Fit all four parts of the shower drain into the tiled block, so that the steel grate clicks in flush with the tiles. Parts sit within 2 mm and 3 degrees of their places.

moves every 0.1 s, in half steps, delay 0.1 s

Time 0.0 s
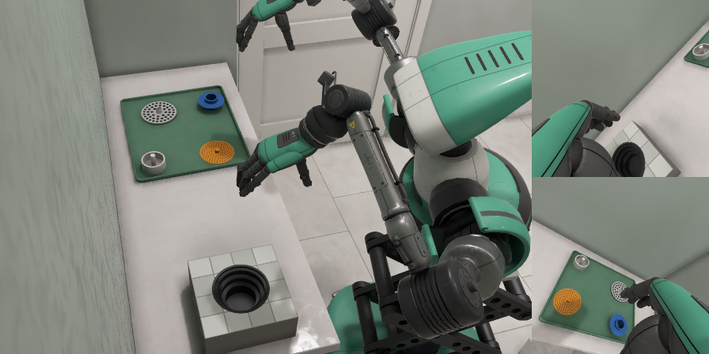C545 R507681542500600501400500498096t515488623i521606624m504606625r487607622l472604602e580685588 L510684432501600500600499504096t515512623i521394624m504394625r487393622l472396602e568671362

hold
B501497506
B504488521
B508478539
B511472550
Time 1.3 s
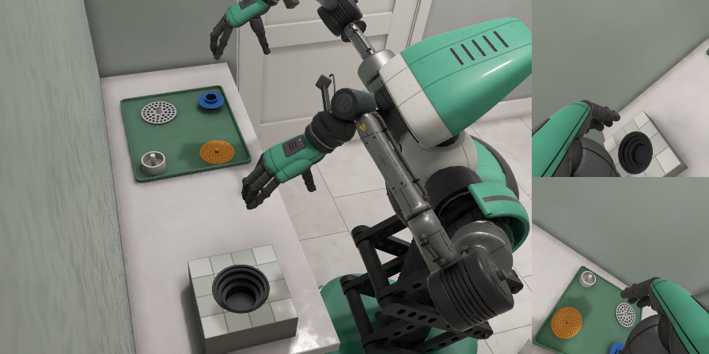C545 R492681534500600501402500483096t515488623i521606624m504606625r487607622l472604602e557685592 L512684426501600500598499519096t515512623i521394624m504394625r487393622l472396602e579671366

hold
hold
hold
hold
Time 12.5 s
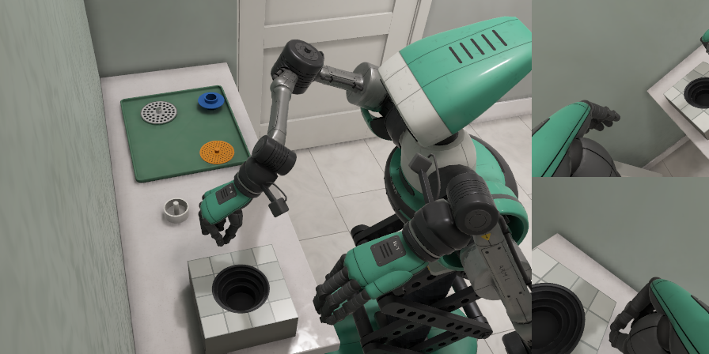C545 R484720426500600500403500475000t514538624i518550625m506543570r490541562l478540556e524678517 L539672363501600500598499518096t515512623i521394624m504394625r487393622l472396602e609691350

R458508566500498500500i497520501
R447508582i499510498r500500502
R442508589500498500500t500498500l500500501
R442510591r500499501
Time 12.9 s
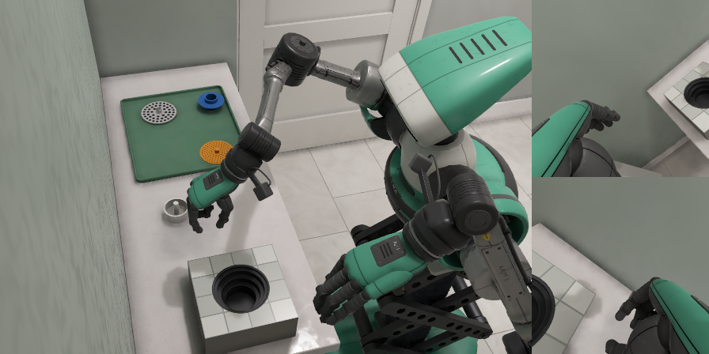C545 R475722441500600500403500474016t514525624i516569626m507543574r490541565l479539559e522681532 L539672363501600500598499518096t515512623i521394624m504394625r487393622l472396602e609691350

R442514591500498500500t500501500i499500500
R442520591
R442528589
R450542579
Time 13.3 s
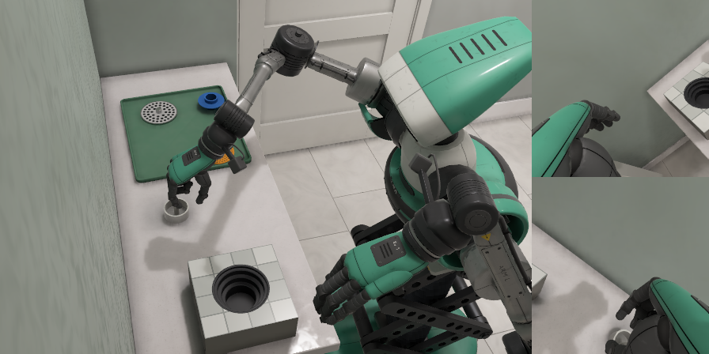C545 R463726459500600500404500473016t514526624i515569626m507543574r490540566l479539560e522685546 L539672363501600500598499518096t515512623i521394624m504394625r487393622l472396602e609691350

R459554562t501501501
R475554538500498500500
R489544518
R497526504
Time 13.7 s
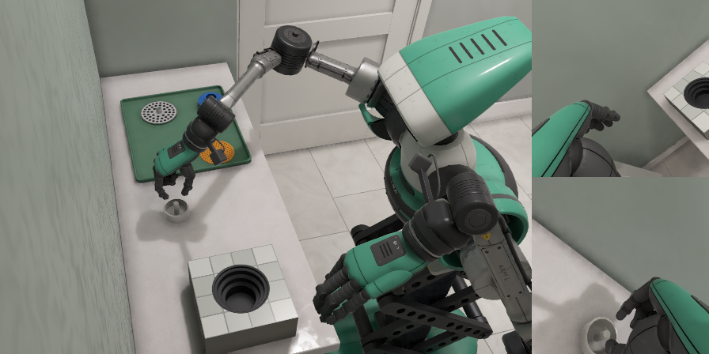C545 R456735470500600500404500473015t515526624i515569626m507543574r490540566l479539560e522690552 L539672363501600500598499518096t515512623i521394624m504394625r487393622l472396602e609691350

R500510500
hold
hold
hold
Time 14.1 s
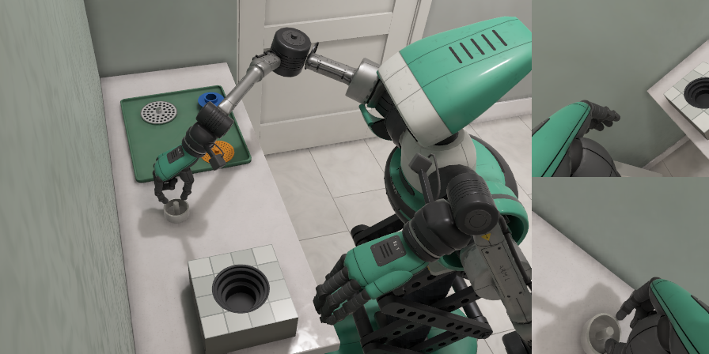C545 R455739471500600500404500472015t515527625i515569626m507543574r490540566l479539560e522692552 L539672363501600500598499518096t515512623i521394624m504394625r487393622l472396602e609691350

hold
R500510498t500505500i500497500
R500520498i500496500
R500524498t500505500
R500520500t500505500i500496500
R500512500t500504500i501496500
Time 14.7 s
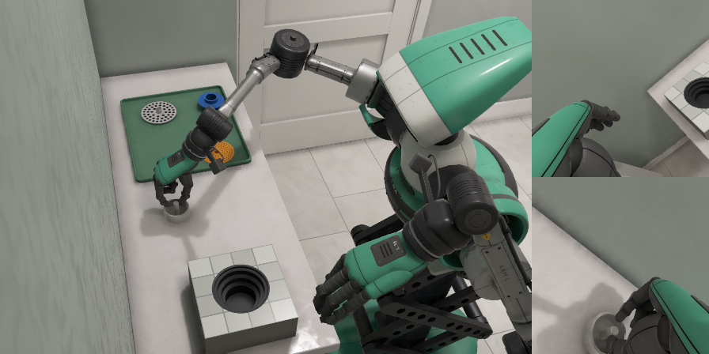C545 R455742470500600500404500472008t515531625i515566626m507543574r490540566l479539560e522693552 L539672363501600500598499518096t515512623i521394624m504394625r487393622l472396602e609691350

Rt500505500i501496500
Rt500505500i501496500
Rt500505500i500496500
Rt500502499i500498499
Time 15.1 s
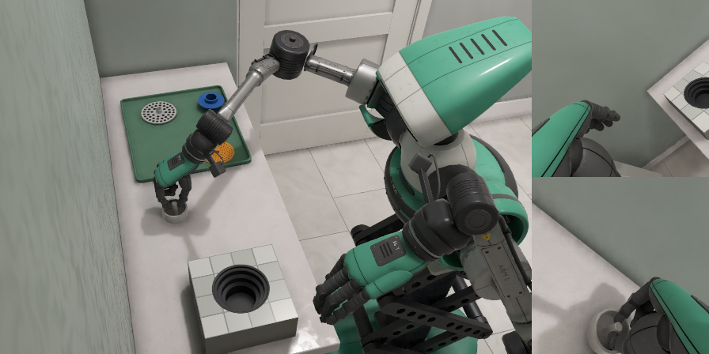C545 R455743470500600500404500472001t515536625i516562626m507543574r490540566l479539560e521693552 L539672363501600500598499518096t515512623i521394624m504394625r487393622l472396602e609691350

Rt500506497i500494497m500500499r500500499l500500499
Rt501510496i502489496m500500497r500500497l501500497
Rt501511496i502489496
R500496500m500500497r500500497l501501497
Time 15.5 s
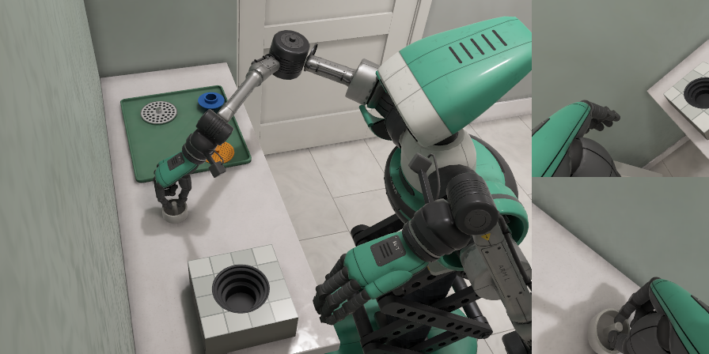C545 R455743470500600500404500472000t515538624i516561625m507543573r490540565l479539558e521693552 L539672363501600500598499518096t515512623i521394624m504394625r487393622l472396602e609691350

R500492500i501489497m500500497r500500497l501500497
R500482500m500500497r500500497l500500498
R502474500m500500497r500500497l500500498
R502466500e504480499
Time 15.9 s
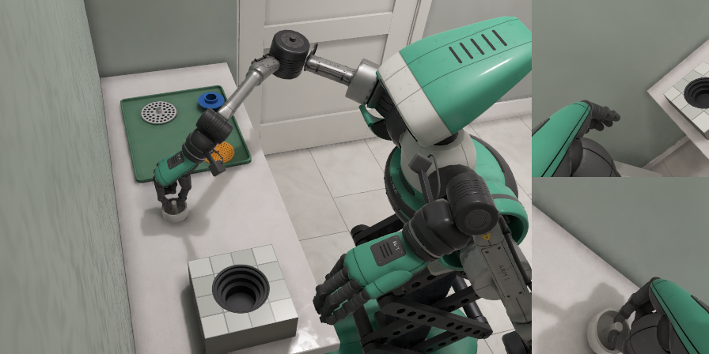C545 R455742470500600500404500472000t515538624i516560625m507544569r490540561l479539555e522693552 L539672363501600500598499519096t515512623i521394624m504394625r487393622l472396602e609691350

R500466500i502488496m500500497r500501497l500501498
R500476500
Rm500500497l500501498
Rr499501499
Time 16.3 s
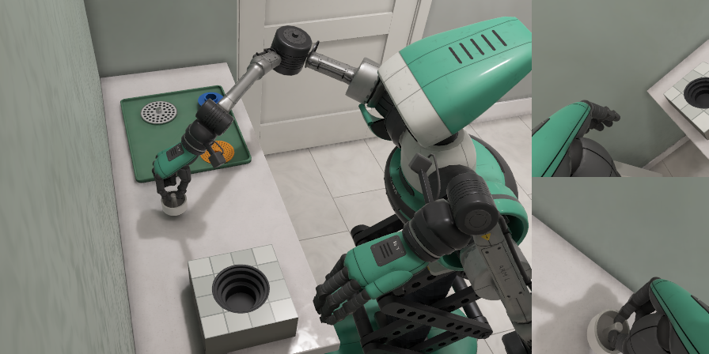C545 R455736470500600500404500472000t515538624i516560625m507544566r491541558l479540553e522690552 L539672363501600500598499519096t515512623i521394624m504394625r487393622l472396602e609691350

hold
R502498498m500501499r499501499l500501499
R508490489
R517478474
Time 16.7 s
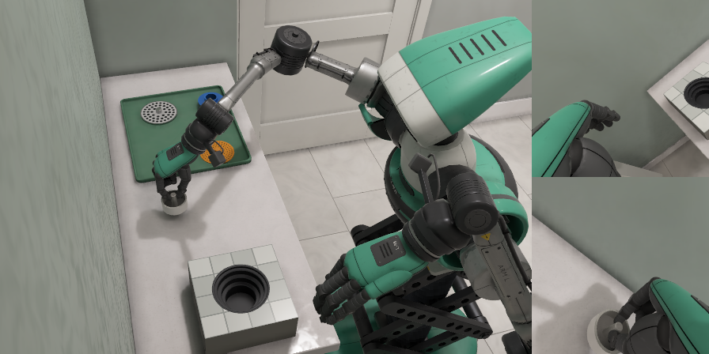C545 R456736470500600500404500472000t515538624i516560625m507544563r490542556l478541551e522690552 L539672363501600500598499518096t515512623i521394624m504394625r487393622l472396602e609691350

R531466451r500502500
R544460431
R553456416
R556456410
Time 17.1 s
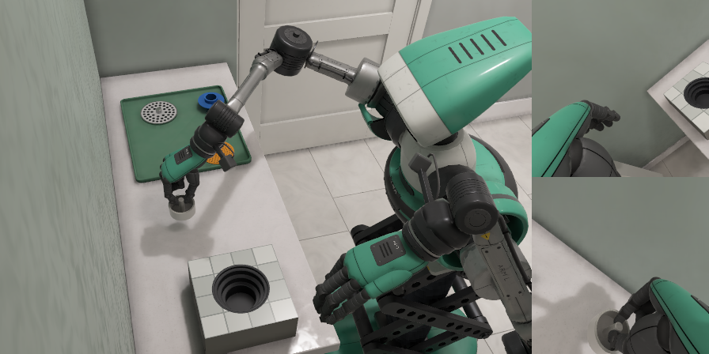C545 R462729459500600500404500472000t515538624i516560625m507545563r490543556l478542551e522687546 L539672363501600500598499518096t515512623i521394624m504394625r487393622l472396602e609691350

R559460407
R561466405
R561476403
R562484401
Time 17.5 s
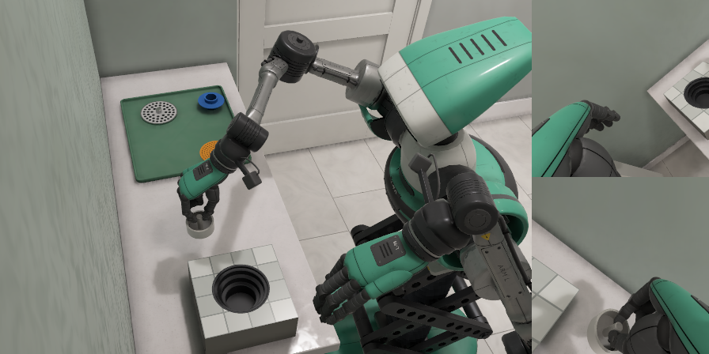C545 R476721437500600500404500472000t515538624i516560625m507545563r490543556l478542551e522680527 L539672363501600500598499518096t515512623i521394624m504394625r487393622l472396602e609691350

R562494401
R562498401
R561500405
R556500412
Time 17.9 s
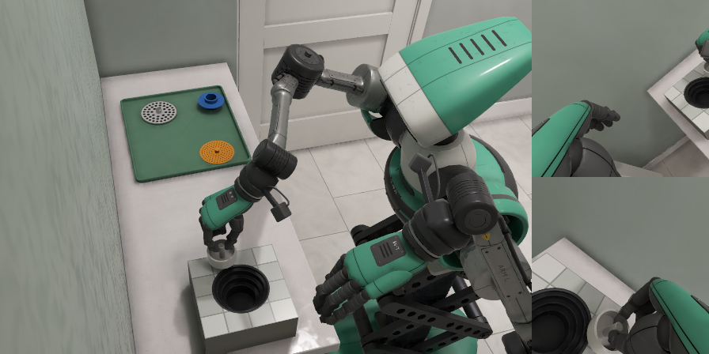C545 R487720419500600500404500472000t515538624i516560625m507545563r490543556l478542551e525679514 L539672363501600500598499519096t515512623i521394624m504394625r487393622l472396602e609691350

R542502434
R528502456
R514502480
hold
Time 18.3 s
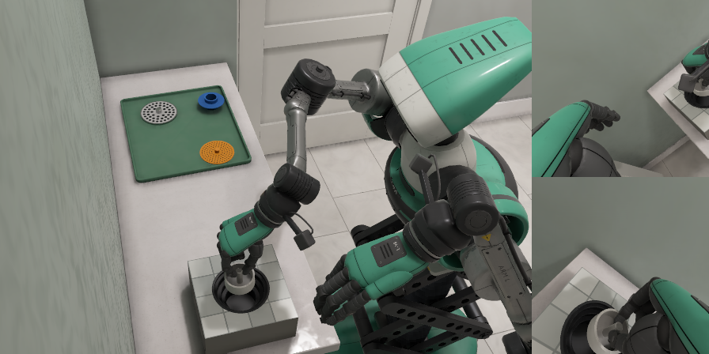C545 R495721407500600500404500472000t515538624i516560625m507545563r490543556l478542551e529680500 L539672363501600500598499518096t515512623i521394624m504394625r487393622l472396602e609691350

hold
hold
R502514500500502502500
R502532500497500504500
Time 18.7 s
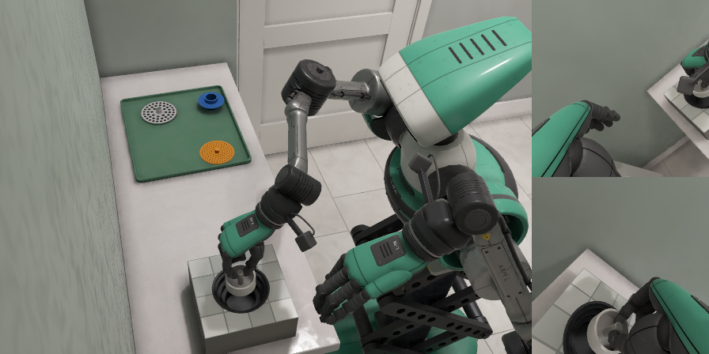C545 R495721407500600500404500472000t515538624i516560625m507545563r490543556l478542551e530680499 L539672363501600500598499518096t515512623i521394624m504394625r487393622l472396602e609691350

R502548502497500506500e485522507
R502554502e482532509
R502550502e487530504
R500542500500500502500e487534502
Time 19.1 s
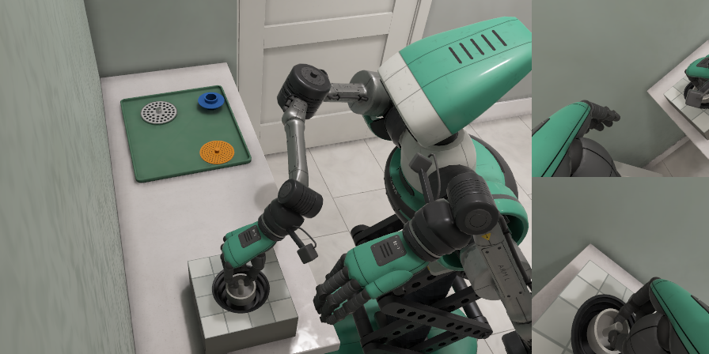C545 R495731407497600498404497473000t515538624i516560625m507545563r490543556l478542551e527683501 L539672363501600500598499519096t515512623i521394624m504394625r487393622l472396602e609691350

R498528500e490530500
R502532500e490534500
R500532500e494522501
R496534497t501513496i501493498
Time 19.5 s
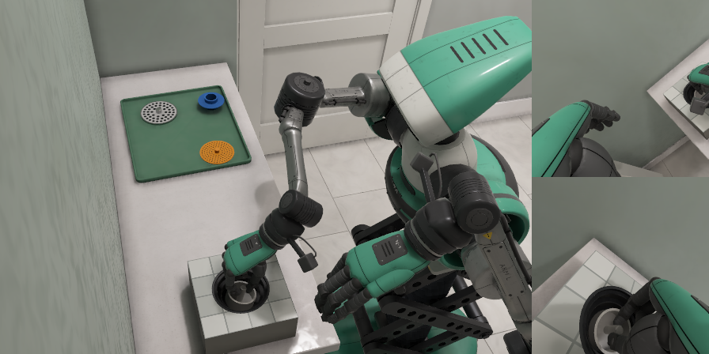C545 R496737407496600498404495473002t514534625i516557624m507545563r490543556l478542551e525691501 L539671364501600500598499518096t515512623i521394624m504394625r487393622l472396602e609691350

R496526497
hold
Rt502514496i501493498
hold
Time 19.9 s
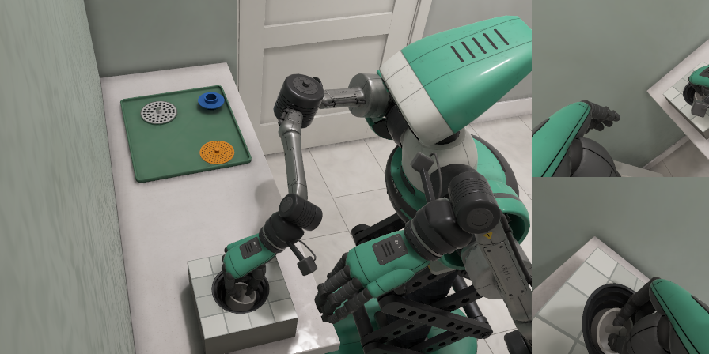C545 R495738407495600497404495473002t514534625i516556624m507545563r490543556l478542551e525691501 L539672364501600500598499519096t515512623i521394624m504394625r487393622l472396602e610690350

R498514500
R498506500
R498496500
R498486498
R500476500
R502474500t502511496i502489496
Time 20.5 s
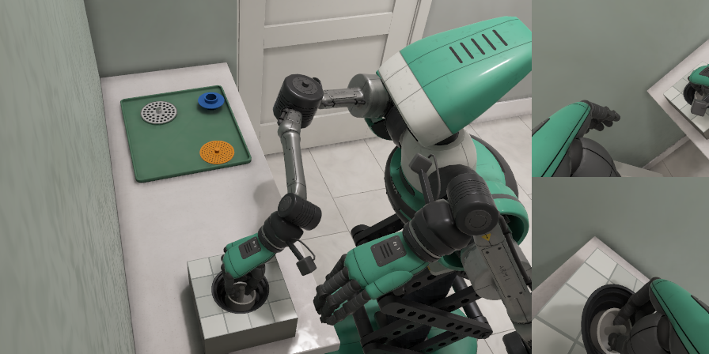C545 R495737407496600498404496473001t514536624i516558625m507545563r490543556l478542551e525690501 L539672363501600500598499519096t515512623i521394624m504394625r487393622l472396602e609691350

R502478502
R500488500
hold
hold
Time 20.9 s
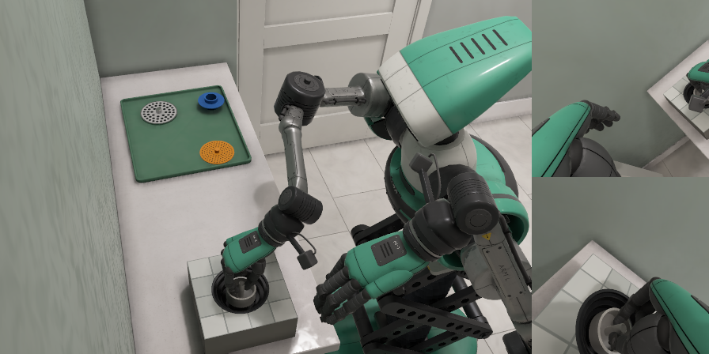C545 R495733407496600498404496473000t514536624i516558625m507545563r490543556l478542551e526689501 L539672363501600500598499518096t515512623i521394624m504394625r487393622l472396602e609690350

hold
R500500498506500499500
R501500496513500496500
R499502494515500496500
